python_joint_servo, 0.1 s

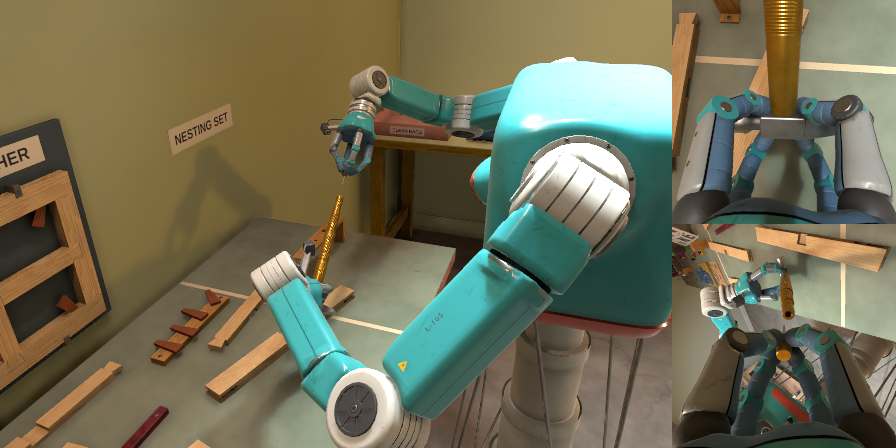R joints 46 49 -29 107 100 -76 -157, 442 -128 1080, 0 74 -67, -86 -34 -38, 5, tips 0 -10 122, 10 0 123, 0 8 122, -8 0 123. L joints 30 34 -37 99 -108 65 -91, 441 97 881, 10 -68 -73, -70 -57 44, 28, tips 0 21 122, 21 0 121, 0 -21 121, -21 0 121. Torso joints 509. Base. Camera 70 853 1482, 34 -83 -45, -93 -36 -4
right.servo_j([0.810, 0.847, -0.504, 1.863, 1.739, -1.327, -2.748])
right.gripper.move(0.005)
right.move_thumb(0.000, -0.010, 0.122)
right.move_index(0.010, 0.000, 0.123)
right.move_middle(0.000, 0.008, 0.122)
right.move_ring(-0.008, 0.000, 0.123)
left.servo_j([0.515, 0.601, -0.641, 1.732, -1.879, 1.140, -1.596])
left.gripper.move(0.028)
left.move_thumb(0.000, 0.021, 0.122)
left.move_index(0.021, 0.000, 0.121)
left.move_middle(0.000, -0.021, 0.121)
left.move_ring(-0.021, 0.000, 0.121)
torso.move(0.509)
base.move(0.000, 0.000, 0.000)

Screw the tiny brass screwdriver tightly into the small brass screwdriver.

right.servo_j([0.806, 0.841, -0.510, 1.865, 1.729, -1.321, -2.743])
right.gripper.move(0.000)
right.move_thumb(0.000, 0.007, 0.110)
right.move_index(-0.018, 0.000, 0.101)
right.move_middle(0.000, -0.018, 0.100)
right.move_ring(0.020, 0.000, 0.099)
left.servo_j([0.510, 0.603, -0.635, 1.734, -1.869, 1.135, -1.604])
left.gripper.move(0.013)
left.move_thumb(0.002, -0.007, 0.104)
left.move_index(-0.018, 0.008, 0.088)
left.move_middle(0.010, 0.009, 0.101)
left.move_ring(0.010, 0.010, 0.100)
